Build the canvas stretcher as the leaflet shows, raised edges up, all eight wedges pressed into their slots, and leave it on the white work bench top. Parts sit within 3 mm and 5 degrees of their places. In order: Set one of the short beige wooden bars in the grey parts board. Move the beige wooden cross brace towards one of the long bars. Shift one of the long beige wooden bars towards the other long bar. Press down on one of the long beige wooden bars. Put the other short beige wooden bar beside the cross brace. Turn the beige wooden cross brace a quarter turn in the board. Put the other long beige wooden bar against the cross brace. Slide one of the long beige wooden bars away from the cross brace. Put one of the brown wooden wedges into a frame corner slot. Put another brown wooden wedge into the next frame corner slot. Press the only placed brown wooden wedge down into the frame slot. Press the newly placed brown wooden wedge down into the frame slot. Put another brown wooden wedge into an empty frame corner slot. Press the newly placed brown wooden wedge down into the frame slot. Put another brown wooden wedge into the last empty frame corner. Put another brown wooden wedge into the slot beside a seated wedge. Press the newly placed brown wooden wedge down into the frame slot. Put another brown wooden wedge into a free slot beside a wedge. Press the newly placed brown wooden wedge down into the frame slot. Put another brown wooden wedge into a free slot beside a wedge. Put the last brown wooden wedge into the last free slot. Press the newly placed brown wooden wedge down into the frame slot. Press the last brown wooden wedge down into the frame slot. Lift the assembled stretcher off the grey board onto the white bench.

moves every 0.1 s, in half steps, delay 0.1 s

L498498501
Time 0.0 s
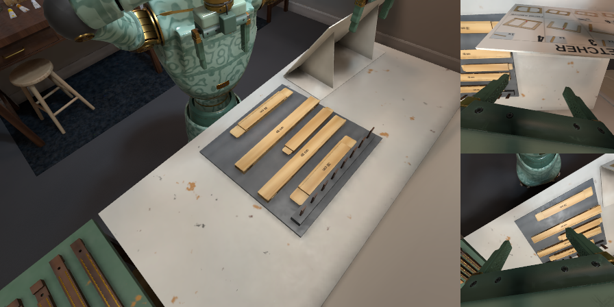C555 R487596392500600501587500550110e420553372 L594605435501600499587500550110e599574503

R488506492500504500500 L489496494497498503500
R472518479500512500500 L473492481494496507460
R447534459500524500500 L448484463489492515460
R424550440500534500500 L423476443483486522460
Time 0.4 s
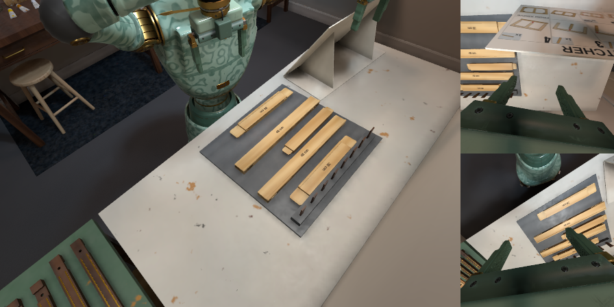C555 R484599389500600501589500545110e417555372 L590604433497600497586504551070e599574502

R411560428500540500500 L407472430479484528460
R406562424498542501500 L400470424479484532460
R420554435498536501500 L400468424479484532500
R440540453498526501500 L400468424479482534500
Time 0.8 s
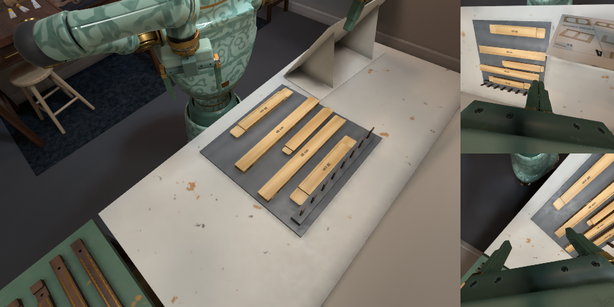C555 R466611375500600501598500518110e398565369 L571598418478596482576528558000e598571495

R465524473498516501500 L399468427480482536500
R485508489 L400466424480484536500
R497500497 L401466426480486536500
R500498500 L403466427480486536500
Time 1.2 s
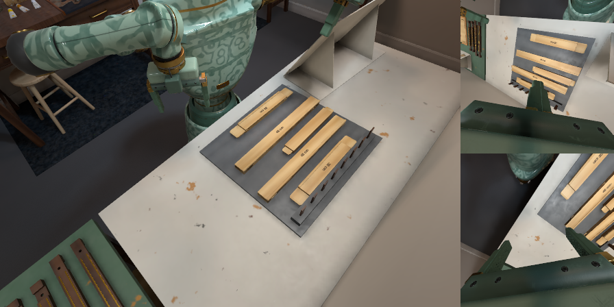C555 R459615370500600500600500508110e389571370 L550592403459585467560552561000e597570486

L418470441485488532500
L440478458490492523500
L466486475493494514500
L487494490e497494497
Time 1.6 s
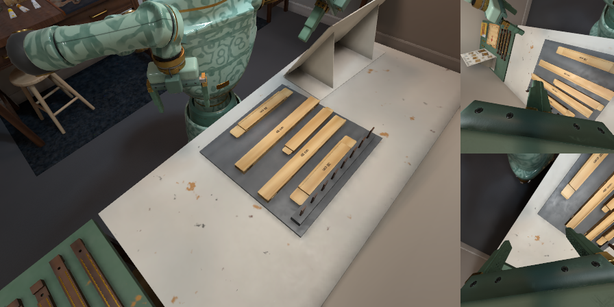C555 R460615370500600500600500509110e389570370 L535587392447573457544567560000e595570477

hold
hold
hold
B498497503
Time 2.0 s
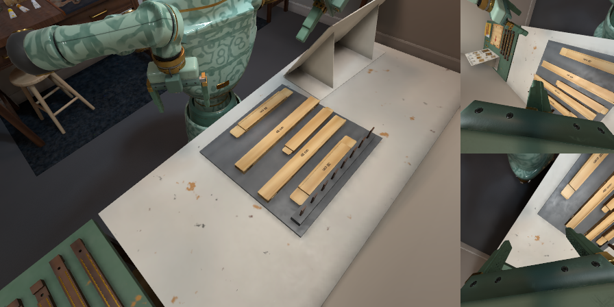C555 R460615370500600500600500509110e389570370 L534586391446572456542569559000e595570477

L498498501 B494491510
B487482520
B482473529
L497498503500500500500 B477466537
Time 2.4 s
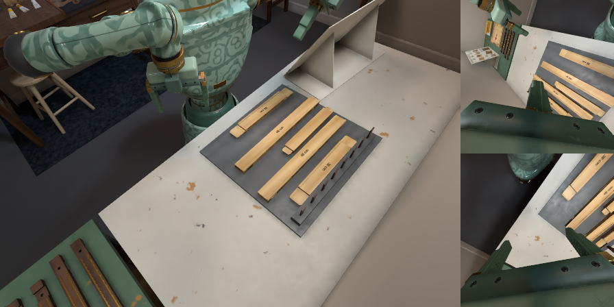C555 R458615370500600500599500513110e388570369 L532586395448571454540569561000e591570481

B474461543
B473460545
L498498501 B473459545
B475462542
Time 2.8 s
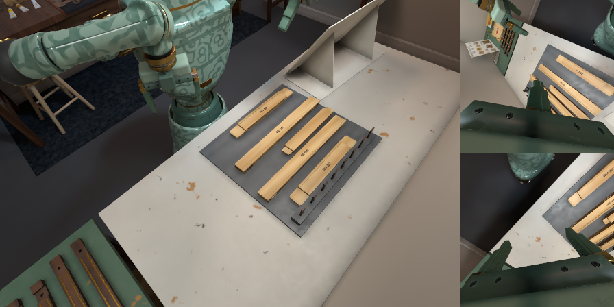C555 R454615372500600500597500525110e384570362 L524586406454571448532569565000e573570497

B478467537
B483474528
B488483518
B494492508
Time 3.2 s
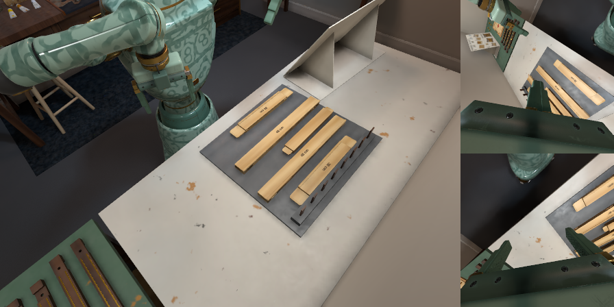C555 R450615373500600500594500534110e381570356 L516586413459571443525569568000e555570510

hold
hold
hold
hold
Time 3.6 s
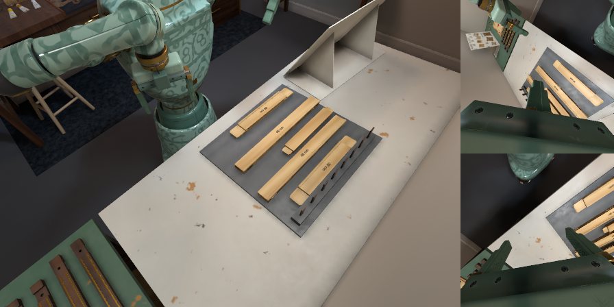C555 R450615373500600500594500535110e381570355 L516586413459571443525569568000e552570512

hold
hold
E498500
E482499
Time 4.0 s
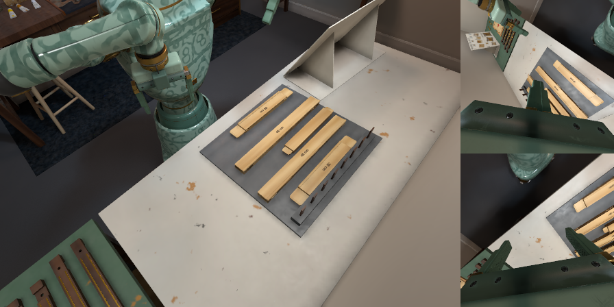C555 R449615373500600500594500535110e381570355 L516586413459571443525569568000e552570512

E452496
E418494
E393492
E384491
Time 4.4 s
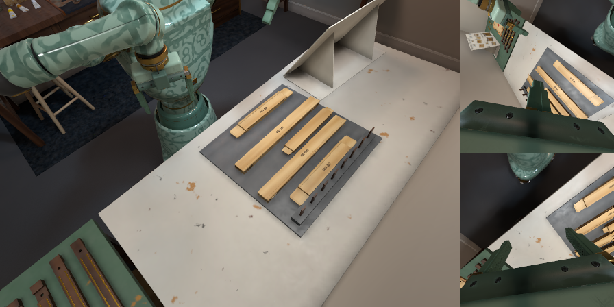C555 R449615373500600500594500534110e381570355 L516586413459571443525569568000e552570512

E396492
E426494
hold
hold
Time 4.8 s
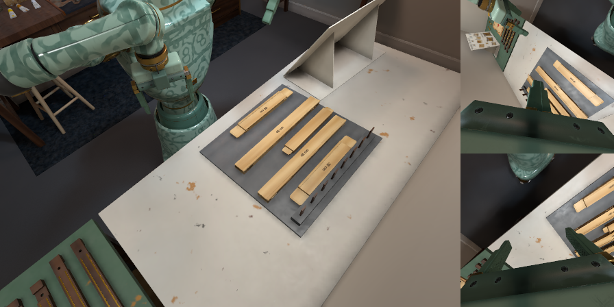C555 R449615373500600500594500534110e381570355 L516586413459571443525569568000e552570512

hold
hold
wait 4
L501498499497500497500
L504498493494500494500
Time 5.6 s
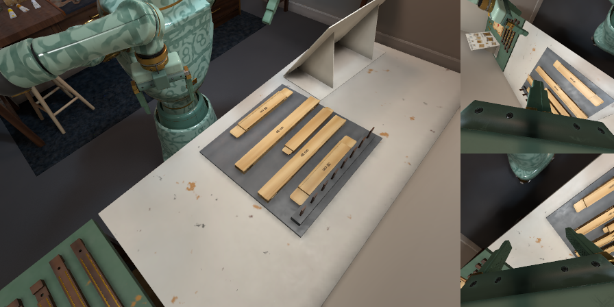C555 R449615373500600500594500534110e381570355 L516586413459571443525569568000e552570512

L507498487492500491500
L512498483487500487500
L516496479483502483500e500500500
L517494475480502480500e499496501
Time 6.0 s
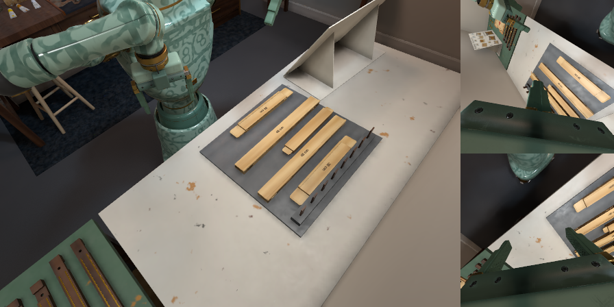C555 R449615373500600500594500534110e381570355 L517586411463570439529571564000e552570511

L519490471478502474500e499496499
L520486466473504470500e500500497
L522482465469506466500e499498496
L522476462465508461500e500500500
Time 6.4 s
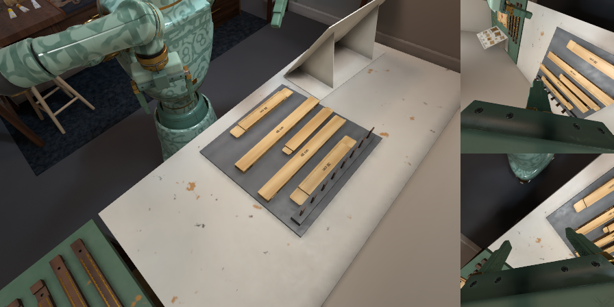C555 R449615373500600500594500534110e381570355 L521584404474565429543574552000e552570511

L520468461462510456500e499496501
L516462462460512450500e499498496
L510456465458514446500e499498496
L503450466455518443500e500500500
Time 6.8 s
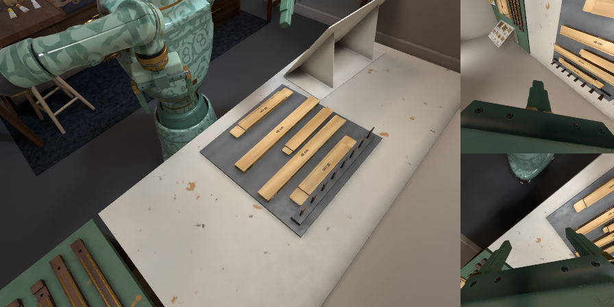C555 R449615373500600500594500534110e381570355 L525578396486550415568567528000e552569510

L490444470453520437500e499498496
L479440476451524433500e499498496
L466438483451526427500e500500497
L452440491450530423500e500500497
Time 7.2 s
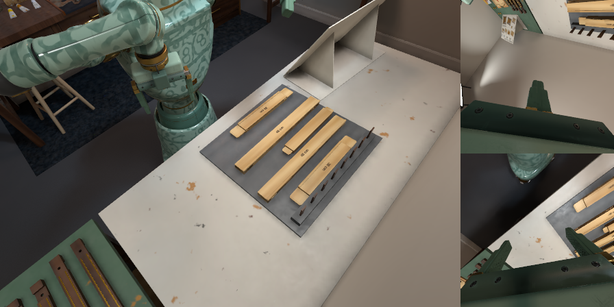C555 R449615373500600500594500535110e381570355 L524567389489525404594535499000e552569509

L435446499450532420500e500500497
L421456510449536419500e500500497
L406470521449540416500e500500497
L398484533449542413500
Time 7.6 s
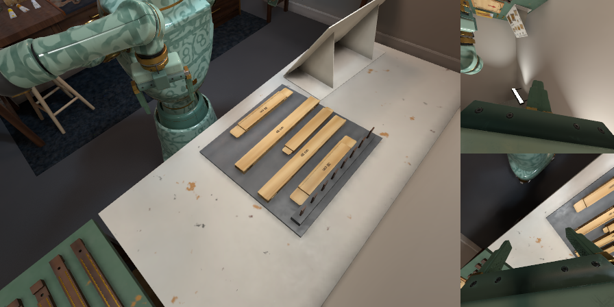C555 R449615373500600500594500535110e381571355 L512556389474500404593475475000e551568509

L393504543450544412500
L392524552450548409500
L396546562452550410500e501502496
L404568571453552409500e503506494
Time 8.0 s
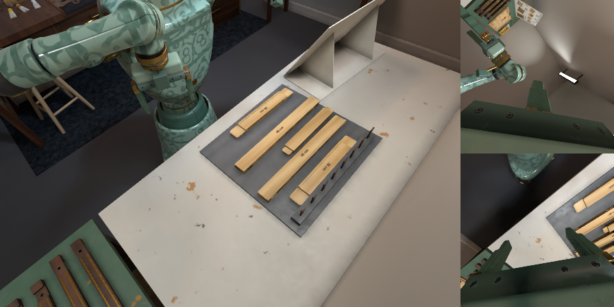C555 R449615373500600500594500535110e381571355 L490557397442493419548417472000e551567508

L418588574457554410500
L435602577459558412500
L455612577463558413500e500500494
L475620577466560413500
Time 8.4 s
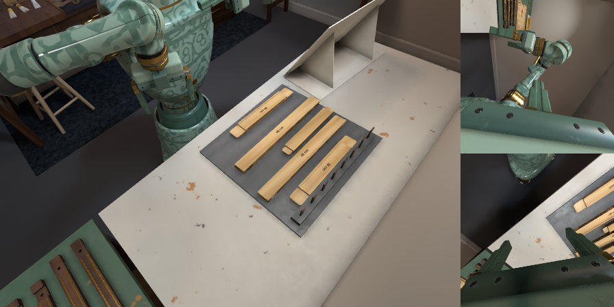C555 R449615373500600500594500534110e381570355 L473574412418516445481402499000e551567507

L496622573470560418500
L519620568474558419500e497498491
L537614561480556422500e499498493
L556606554484554423500e497496491
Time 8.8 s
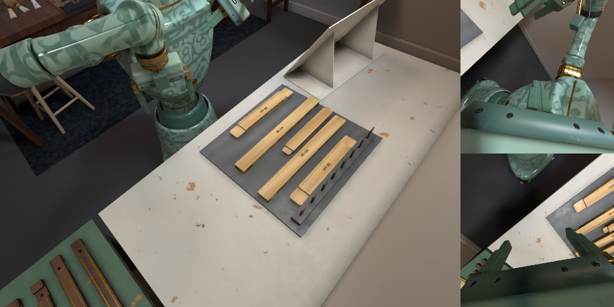C555 R449615373500600500594500534110e381570355 L472599427422555470437432538000e551567506

L566594547488552428500e497492494
L576582541491548431500e496496490
L582568532495546435500e497494491
L585552527497540439500e496494493
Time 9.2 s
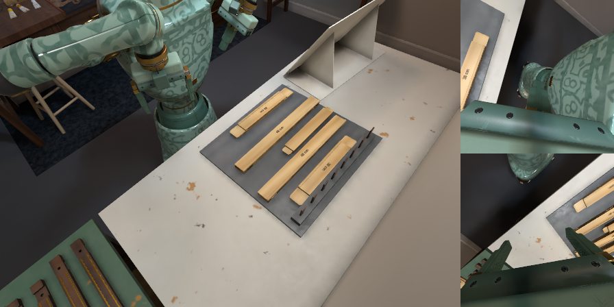C555 R449615373500600500594500534110e381570355 L485619437452587486432473568000e551567505

L583540522498536441500e499496496
L580528517499532445500e496494493
L576520512502528451500e496496490
L571510509503524455500e497494494
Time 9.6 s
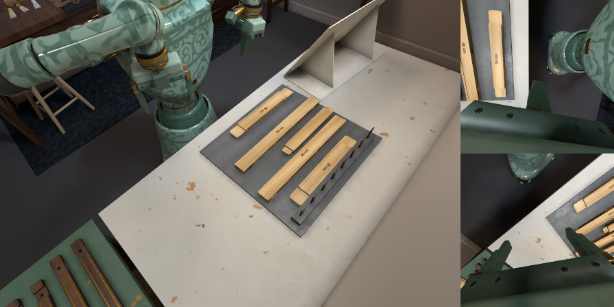C555 R449615373500600500594500534110e381570355 L503628441488599492448501585000e550567505

L564504508503522458500e499494496
L555500505503518463500e497494494
L548496503502514467500e496496493
L541494502503512472500e500500494
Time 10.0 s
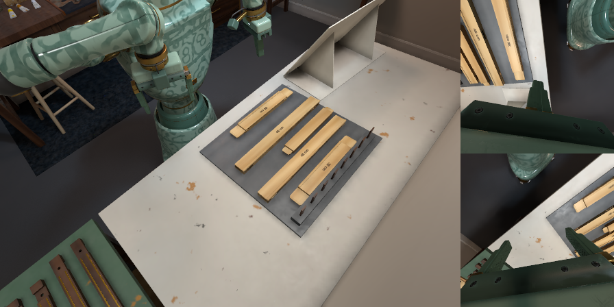C555 R449615373500600500594500534110e381570355 L517630442516598493464513592000e550566504

L534492500502510476500e500498497
L527494502500508480500e500498500
L521494502500506486500e497496500
L513494502502502490500e500500497
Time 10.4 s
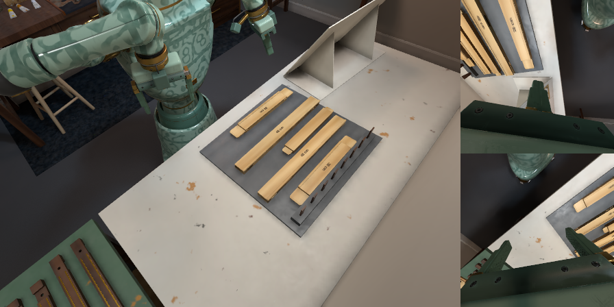C555 R449615373500600500594500534110e381570355 L524629442533594492474518595000e550566503

L507496502
L503498500500500497500
hold
hold
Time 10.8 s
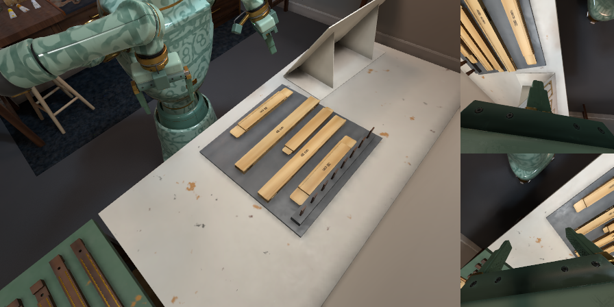C555 R449615373500600500594500535110e381570355 L526628442537593492475518595000e550566503

hold
hold
hold
L497498503
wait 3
